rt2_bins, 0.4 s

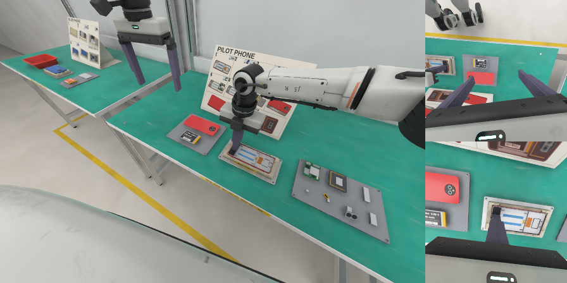R 496 47 42, 0 0 -100, -22 -98 0, 0. L 519 334 236, 0 0 -100, 0 100 0, 128. Base. Camera 144 24 464, 62 20 -76, 31 -95 0

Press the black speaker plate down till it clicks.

0 128 127 118 128 128 128 255 128 128 128 128 128 128 0 128 128 128
